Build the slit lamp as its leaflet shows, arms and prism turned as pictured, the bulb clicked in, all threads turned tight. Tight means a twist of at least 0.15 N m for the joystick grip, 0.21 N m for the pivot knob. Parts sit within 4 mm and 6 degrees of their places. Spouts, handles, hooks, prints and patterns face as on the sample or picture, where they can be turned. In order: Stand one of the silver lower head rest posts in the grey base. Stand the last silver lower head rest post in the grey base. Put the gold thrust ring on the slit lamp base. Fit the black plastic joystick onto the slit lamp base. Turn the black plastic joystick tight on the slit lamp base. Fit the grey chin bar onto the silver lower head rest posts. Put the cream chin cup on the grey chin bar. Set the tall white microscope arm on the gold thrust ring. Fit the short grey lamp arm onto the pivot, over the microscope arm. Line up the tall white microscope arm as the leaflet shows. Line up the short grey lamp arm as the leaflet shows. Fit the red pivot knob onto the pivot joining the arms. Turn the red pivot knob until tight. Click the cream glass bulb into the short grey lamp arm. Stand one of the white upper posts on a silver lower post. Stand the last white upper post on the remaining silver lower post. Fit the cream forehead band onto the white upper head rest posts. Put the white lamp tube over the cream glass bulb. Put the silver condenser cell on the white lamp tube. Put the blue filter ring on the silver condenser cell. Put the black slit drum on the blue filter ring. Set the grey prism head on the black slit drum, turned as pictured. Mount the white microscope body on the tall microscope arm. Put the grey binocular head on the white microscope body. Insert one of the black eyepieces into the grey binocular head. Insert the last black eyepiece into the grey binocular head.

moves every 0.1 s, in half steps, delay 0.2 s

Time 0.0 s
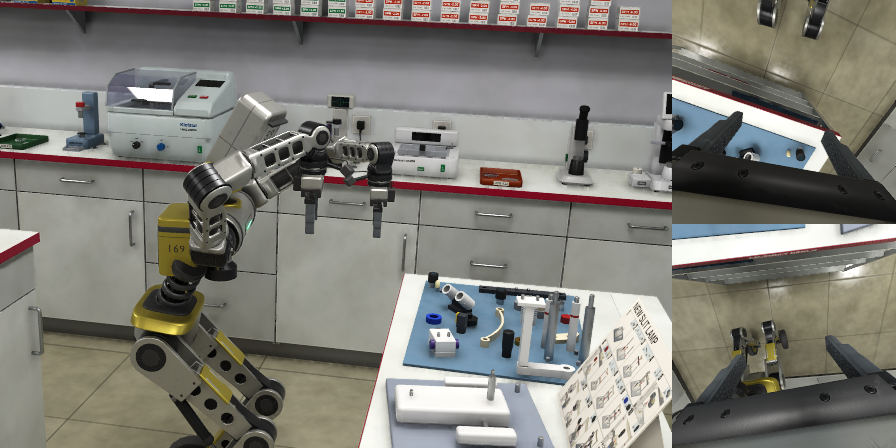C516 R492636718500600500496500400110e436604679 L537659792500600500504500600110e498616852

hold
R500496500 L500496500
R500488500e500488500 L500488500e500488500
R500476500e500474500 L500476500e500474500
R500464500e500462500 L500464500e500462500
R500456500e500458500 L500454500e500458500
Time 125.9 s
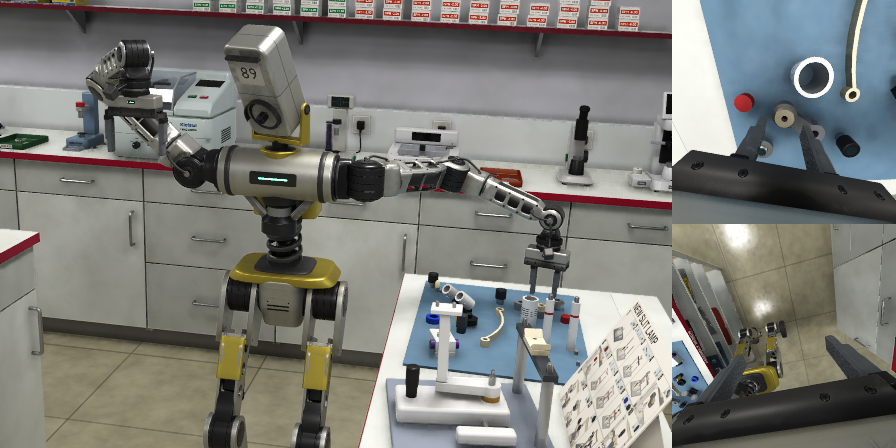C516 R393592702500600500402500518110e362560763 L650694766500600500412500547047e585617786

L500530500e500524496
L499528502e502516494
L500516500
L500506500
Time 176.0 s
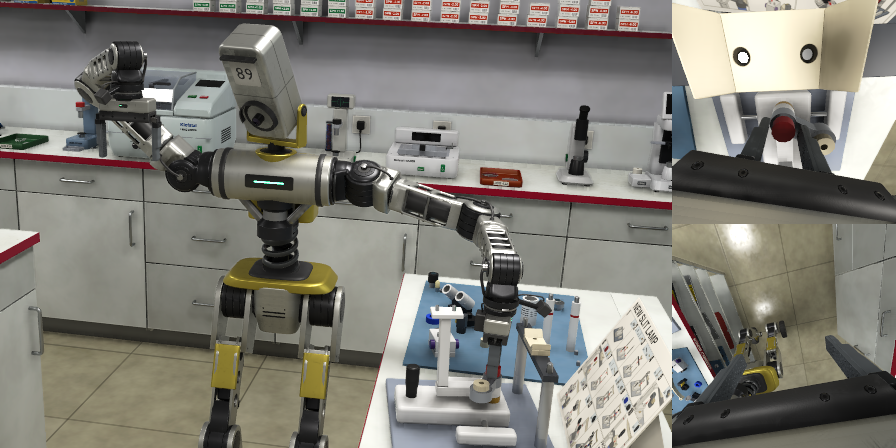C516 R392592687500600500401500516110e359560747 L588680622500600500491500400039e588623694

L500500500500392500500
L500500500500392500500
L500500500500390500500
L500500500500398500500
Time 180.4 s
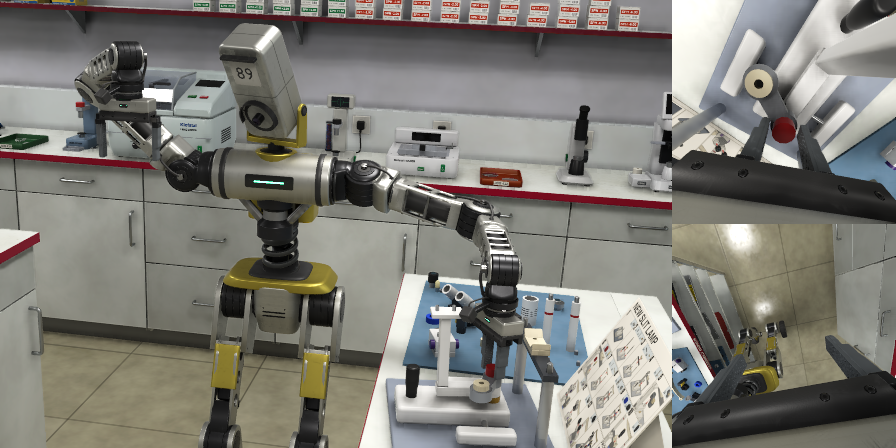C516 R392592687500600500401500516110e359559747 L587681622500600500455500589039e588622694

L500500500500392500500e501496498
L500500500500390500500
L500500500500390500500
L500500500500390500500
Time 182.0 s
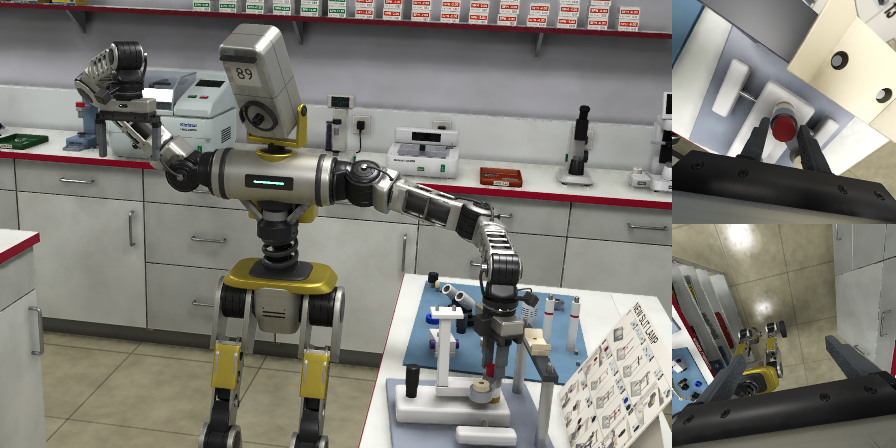C516 R392592687500600500401500516110e359560747 L588681622500600500549500413039e588623694

L502500501500398500500
L500500500500436500500
L500500500500476500500
hold
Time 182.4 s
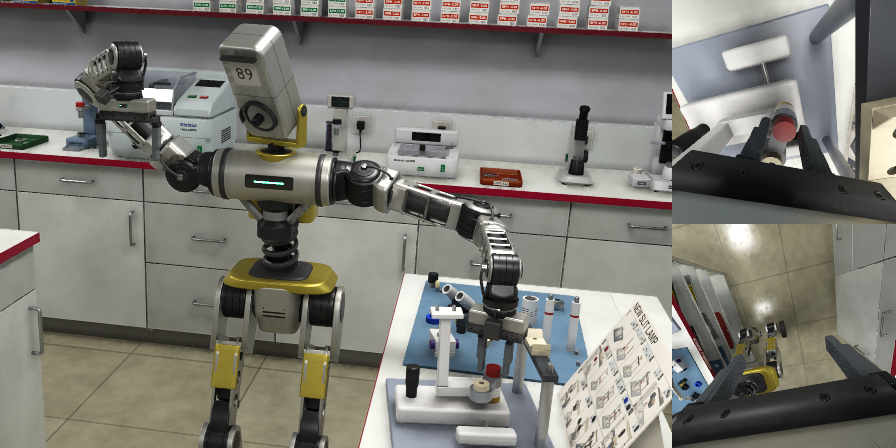C516 R392592687500600500401500516110e359560747 L588681622500600500593500463039e588623694

L500500500500500500480
hold
hold
hold
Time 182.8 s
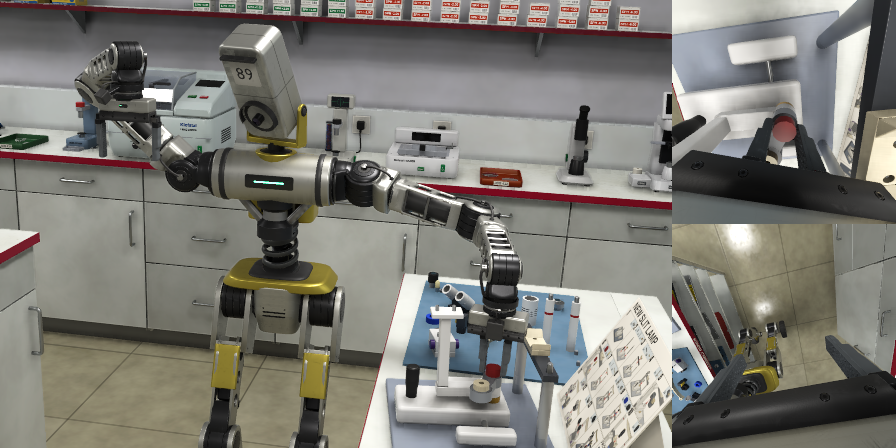C516 R392592687500600500401500516110e359560747 L588681622500600500594500465029e588623694

L500500500500508500500
L500500500500546500500
L500500500500586500500
L500500500500604500500
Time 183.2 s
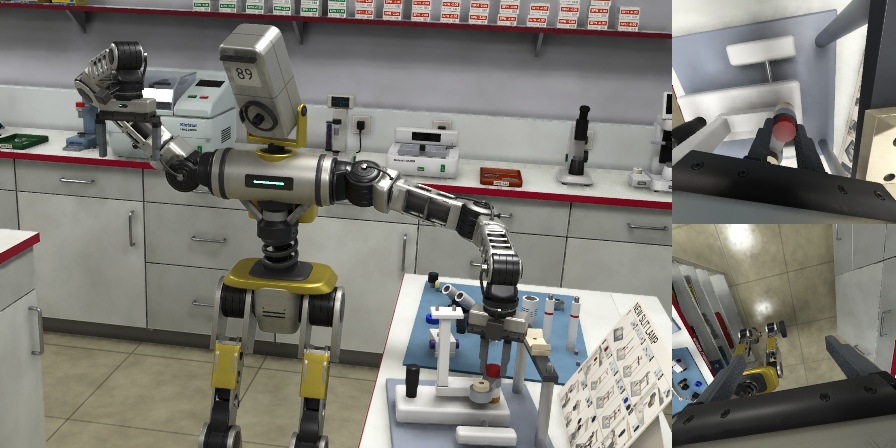C516 R392592687500600500401500516110e359560747 L588681622500600500588500452029e588623694

L500500500500608500500
L500500500500610500500
L500500500500610500500
L500500500500608500500
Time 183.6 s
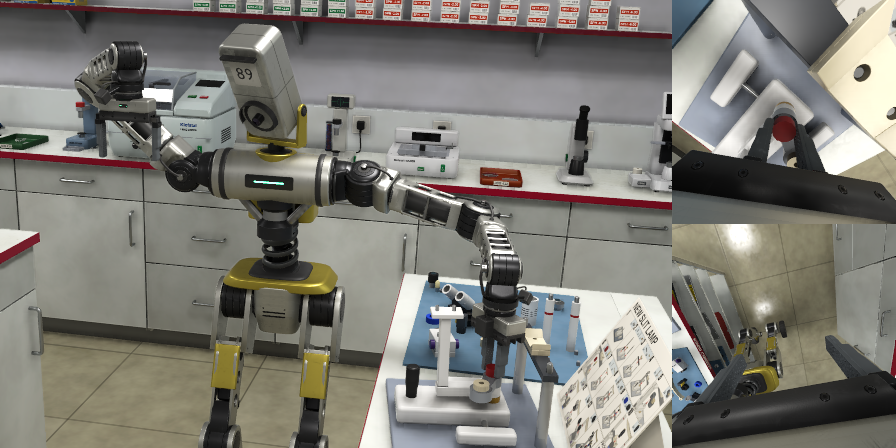C516 R392592687500600500401500516110e359560747 L587681622500600500528500404029e588623694

L501500498499608502500
L501500498499610502500
L501500498498610499500
L501500498498610499500
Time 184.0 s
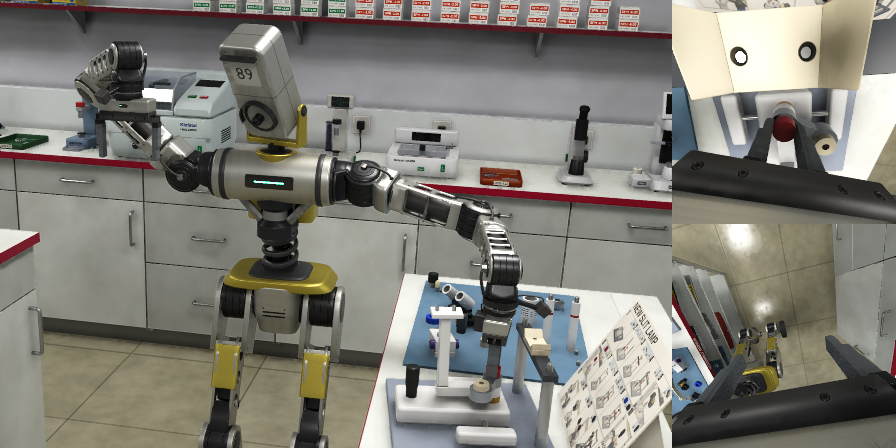C516 R392592687500600500401500516110e359560747 L587681622499600501451500413029e588623694

L501500498497608501500
L501500498499608502500
L499500497499610502500
L499500497499610502500
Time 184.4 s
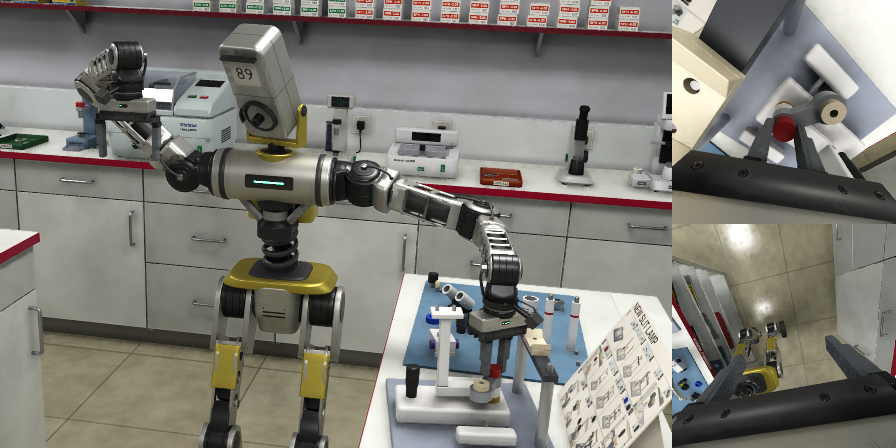C516 R392592687500600500401500516110e359560747 L588681622500600501403500474029e588622694

L499500497499610502500
L499500497499610502500
L499500497499610502500
L499500497498610504500
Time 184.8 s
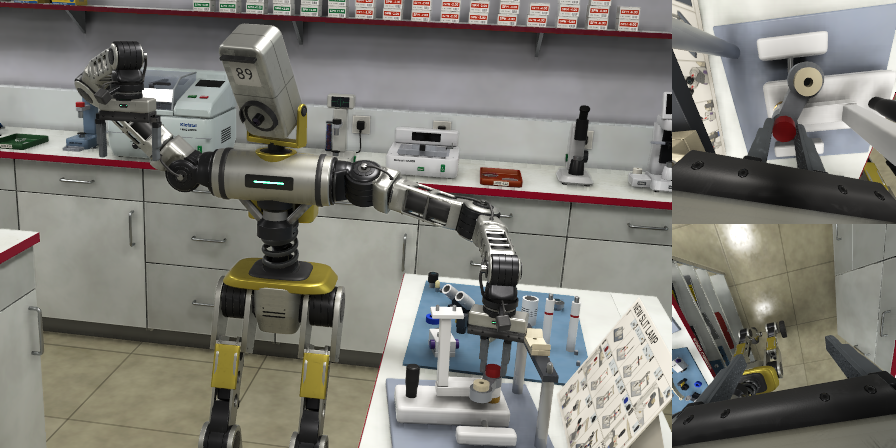C516 R392592687500600500401500516110e359560747 L588681622501600501415500552029e588622694

L499500497498602504500
L498500499499564502500
hold
L498500499502504501500
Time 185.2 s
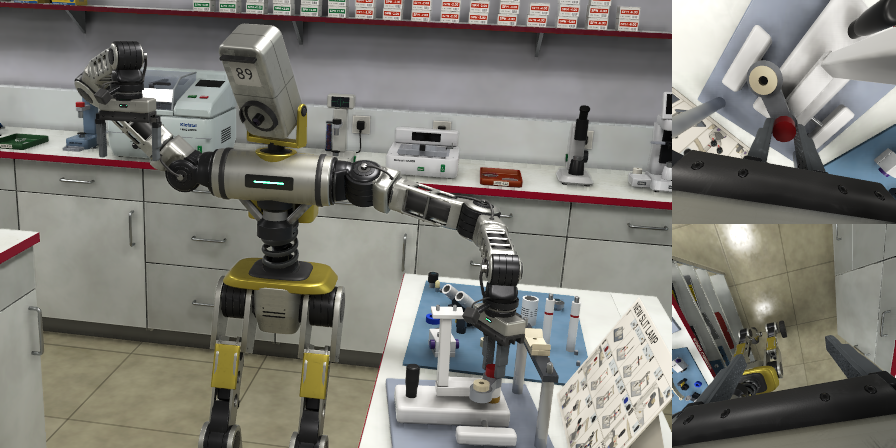C516 R392592687500600500401500516110e359560747 L588681622500600500466500594029e588622694

hold
hold
L498500499500500500510
hold
hold
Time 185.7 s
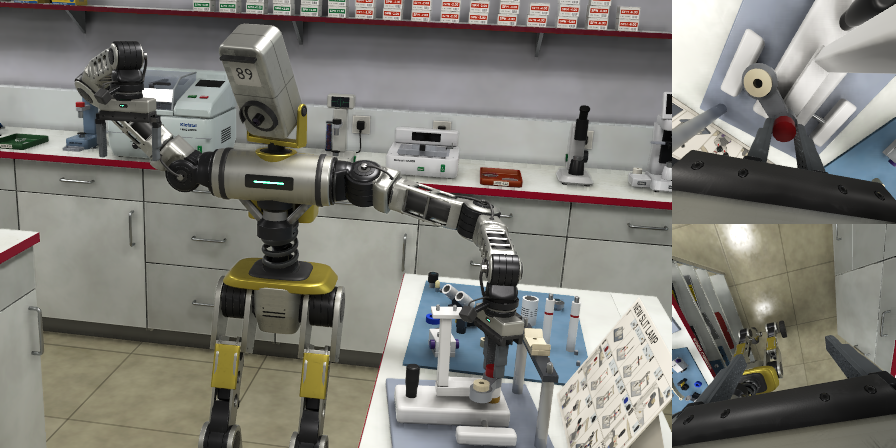C516 R392592687500600500401500516110e359560747 L588681622500600500467500595030e588622694

hold
L500500500502492501500
L500500500502456501500
L500500500500416500500
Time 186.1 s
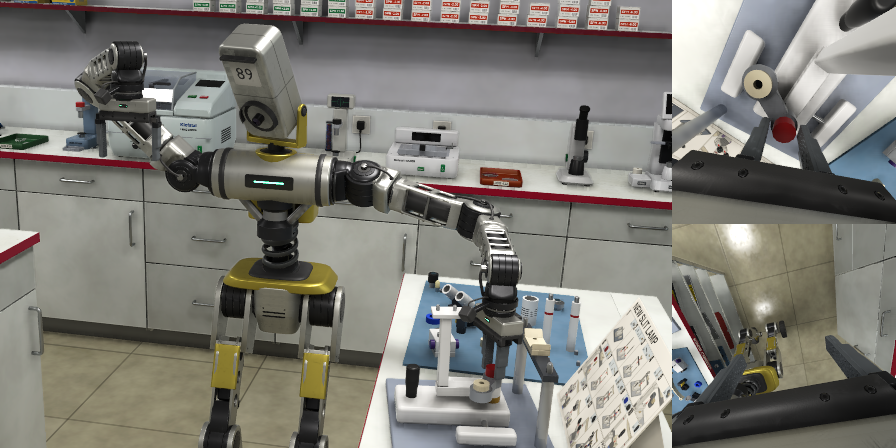C516 R392592687500600500401500516110e359560747 L588681622500600500465500594039e588622694

L500500500500394500500e501496503
L500500500500390500500
L500500500500392500500
L502502501500392500500
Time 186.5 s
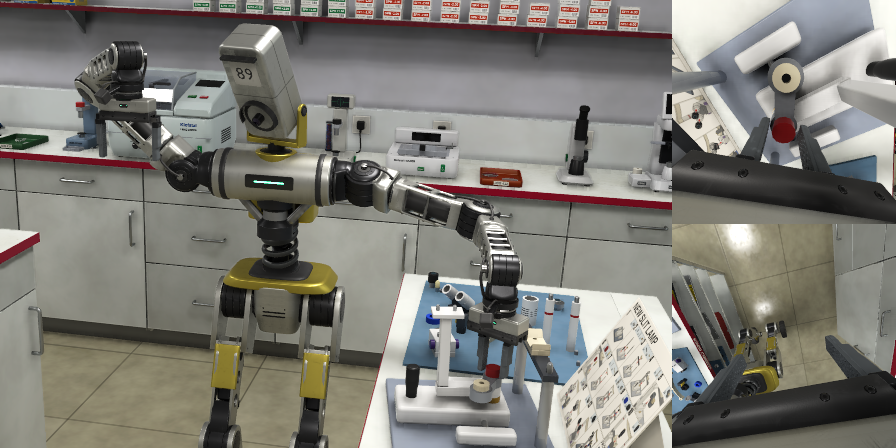C516 R392592687500600500401500516110e359559747 L587681622499600500413499550039e588622694

L500500500500390500500
L500500500500390500500
L500500500501392498500
L500500500503392499500
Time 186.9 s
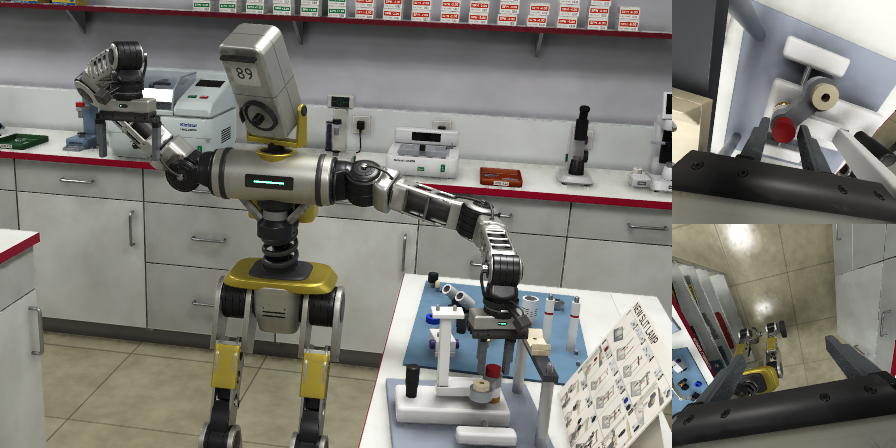C516 R392592687500600500401500516110e359559747 L588681622499600500404499472039e588622694

L498500499502390501500
L500500500500390500500
L500500500500392500500
L500500500500392500500
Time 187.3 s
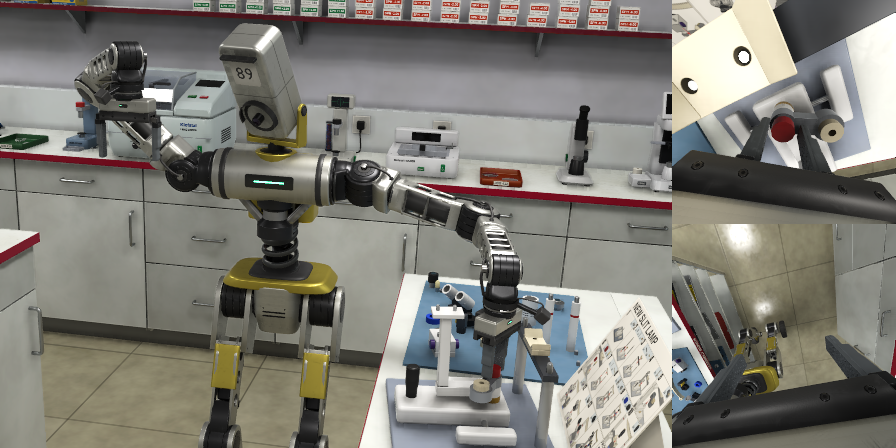C516 R392592687500600500401500516110e359559747 L587681622499600500453500412039e588623694

L500500500500390500500e502494501
L500500500500390500500
L500498500500392500500
L500500500502392501500
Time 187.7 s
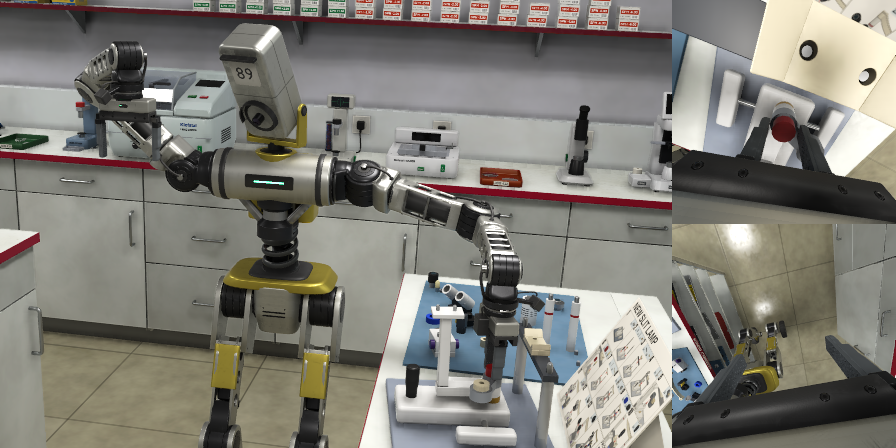C516 R392592687500600500401500516110e359559747 L588681622499600500531500405039e588622694

L500502500502390501500
L500502500502398501500
L500500500500436500500
L500498500500476500500
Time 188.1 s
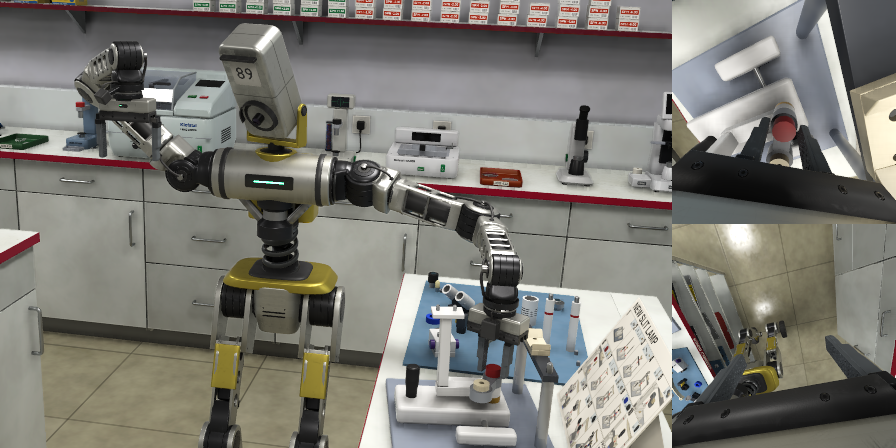C516 R392592687500600500401500516110e359559747 L588681622499600500589501454039e588623694

hold
L500500500500500500481
hold
hold
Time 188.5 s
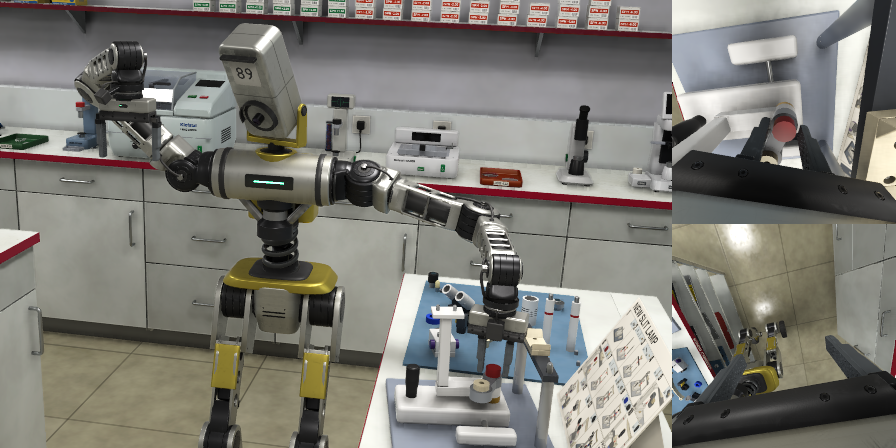C516 R392592687500600500401500516110e359559747 L588681622499600500593501465029e588623694

hold
L500500500500508500500
L500500500500544500500
L500500500500586500500
L500500500500606500500
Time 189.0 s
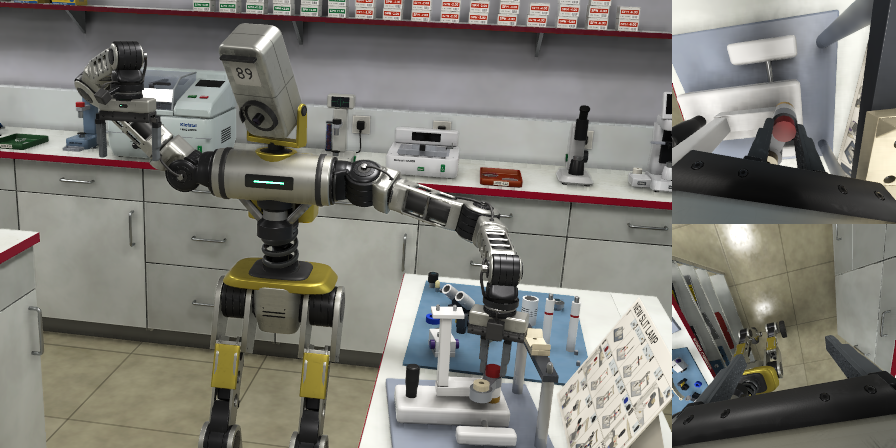C516 R392592687500600500401500516110e359559747 L588681622499600500591501459029e588623694

L500500500498608499500
L500500500498608499500
L500500500498610499500
L500500500497610501500
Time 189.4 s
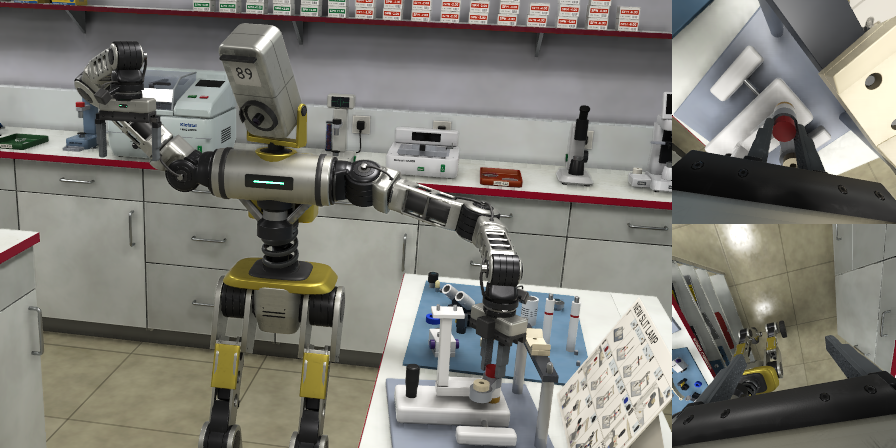C516 R392592687500600500401500516110e359559747 L587681622499600500538501408029e588623694

L501500498497610501500
L501502498497610501500
L501502498497608501500
L501502498497608501500
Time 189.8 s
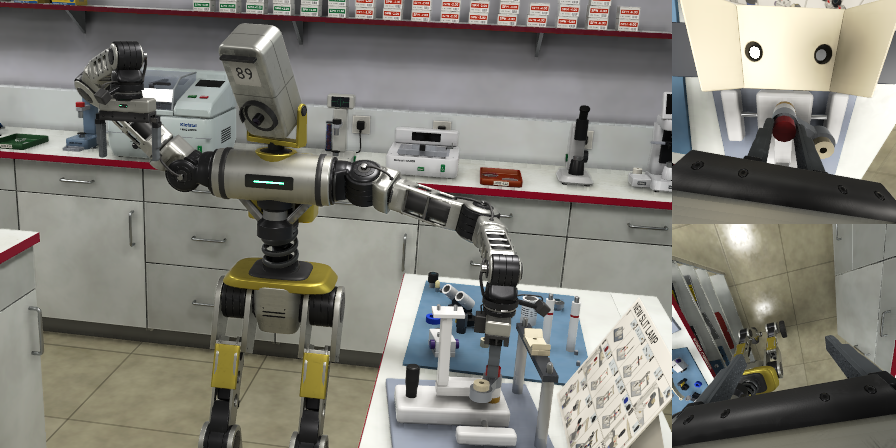C516 R392592687500600500401500516110e359559747 L587681622500600501460501408029e588623694

L501502498499610502500
L501502498499610502500
L499502497499610502500
L499502497499610502500
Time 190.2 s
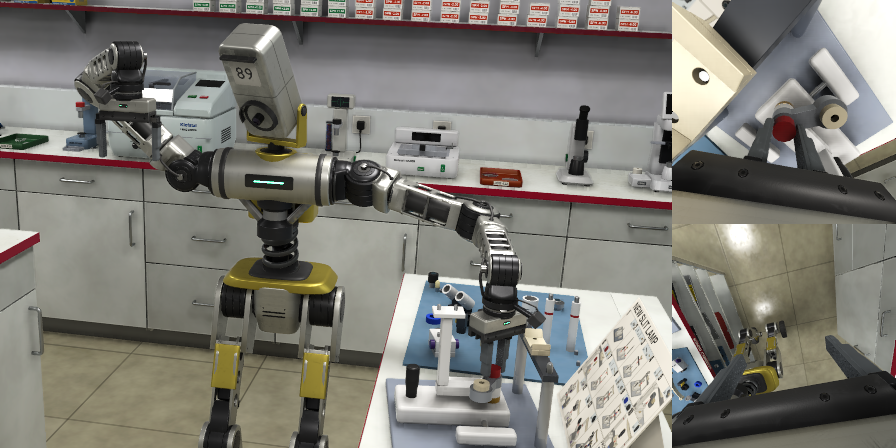C516 R392592687500600500401500516110e359559747 L588681622500600501406500465029e588623694

L499502497498610504500
L499502497498610504500
L499502497499610502500
L499502497501608503500
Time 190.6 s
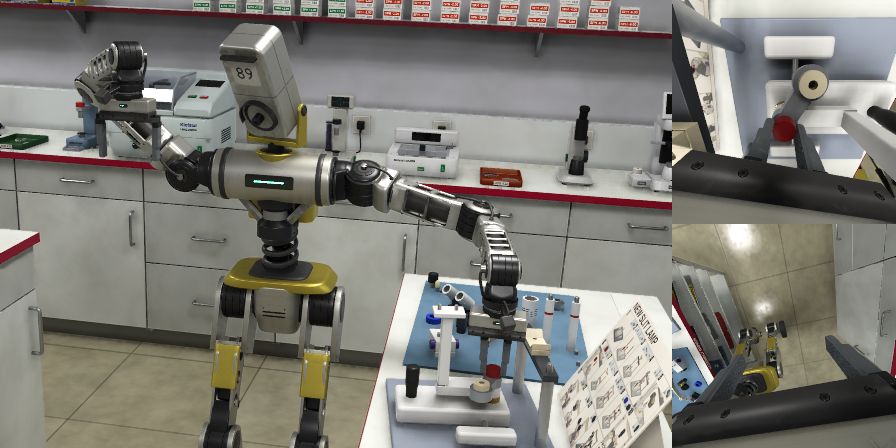C516 R392592687500600500401500516110e359559747 L588681622501600500410500543029e588623694

L497502497501602503500
L496502498501566503500
hold
L496502498501504503500
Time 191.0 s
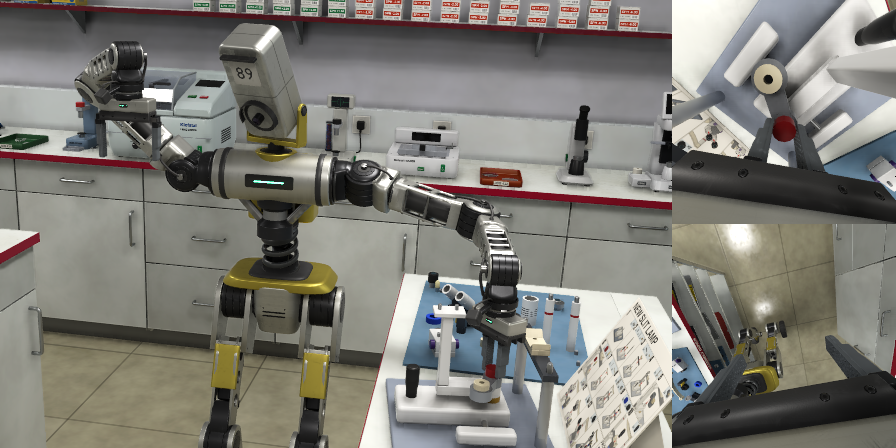C516 R392592687500600500401500516110e359559747 L588681622501600500463500593029e588622694

hold
L496502498501500503510
hold
L498500499
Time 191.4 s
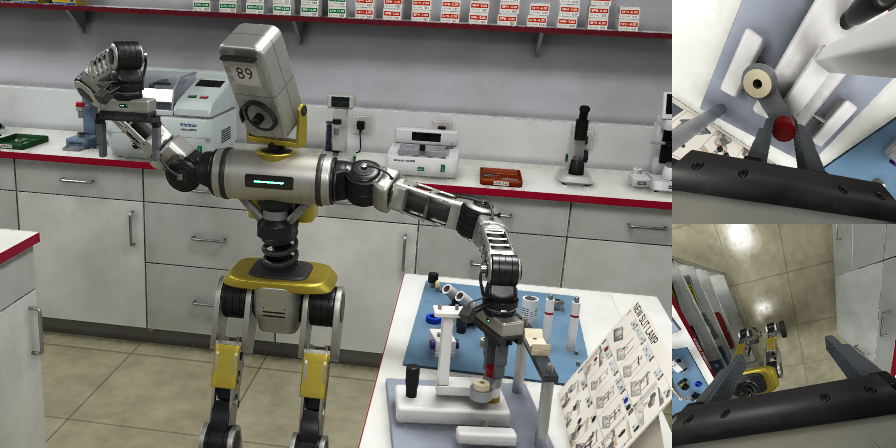C516 R392592687500600500401500516110e359559747 L588681622501600500468500595030e588622694

Le501492498
L502500501500492500500
L502500501500454500500
L500500500500414500500
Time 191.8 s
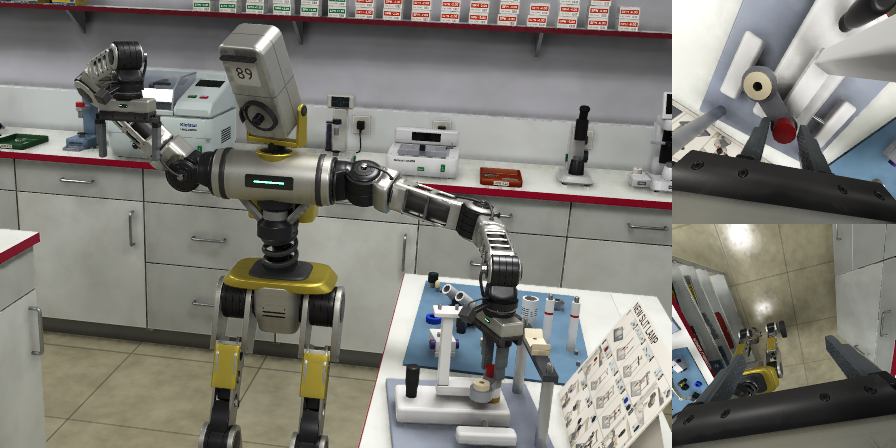C516 R392592687500600500401500516110e359560747 L587681622500600501467499594039e588622694

L500500500500396500500
L500500500500392500500
L500500500500390500500
L500500500503390499500
